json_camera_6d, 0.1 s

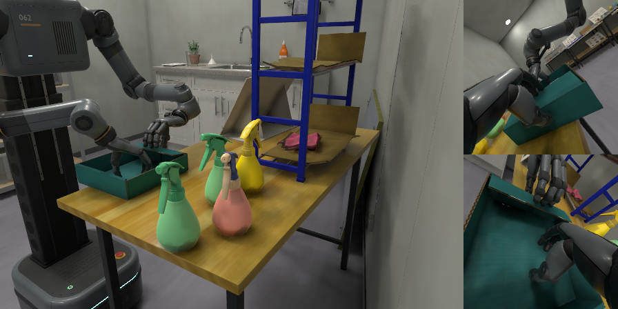R -310 62 1010, 1 94 34, 90 -16 41, 54, tips 17 11 123, 27 84 124, 6 79 124, -16 81 121. L -262 -27 1116, -24 95 -21, 37 29 88, 54, tips 16 -12 124, 27 -85 125, 6 -80 124, -16 -82 121. Base. Camera 413, -1 -94 -34
{"right": {"position": [-0.310, 0.062, 1.010], "rotation": [-0.442, -0.299, 0.846, 0.897, -0.157, 0.413], "gripper": 0.054, "thumb": [0.017, 0.011, 0.123], "index": [0.027, 0.084, 0.124], "middle": [0.006, 0.079, 0.124], "ring": [-0.016, 0.081, 0.121]}, "left": {"position": [-0.262, -0.027, 1.116], "rotation": [-0.896, -0.137, 0.423, 0.372, 0.290, 0.882], "gripper": 0.054, "thumb": [0.016, -0.012, 0.124], "index": [0.027, -0.085, 0.125], "middle": [0.006, -0.080, 0.124], "ring": [-0.016, -0.082, 0.121]}, "base": [0.000, 0.000, 0.000]}

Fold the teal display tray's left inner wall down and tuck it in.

{"right": {"position": [-0.313, 0.078, 1.014], "rotation": [-0.444, -0.302, 0.843, 0.896, -0.153, 0.417], "gripper": 0.039, "thumb": [0.017, 0.018, 0.123], "index": [0.027, 0.081, 0.124], "middle": [0.006, 0.079, 0.124], "ring": [-0.016, 0.081, 0.121]}, "left": {"position": [-0.258, -0.016, 1.117], "rotation": [-0.867, -0.159, 0.473, 0.449, 0.164, 0.878], "gripper": 0.052, "thumb": [0.016, -0.013, 0.124], "index": [0.027, -0.082, 0.125], "middle": [0.006, -0.081, 0.124], "ring": [-0.016, -0.082, 0.121]}, "base": [0.000, 0.000, 0.000]}
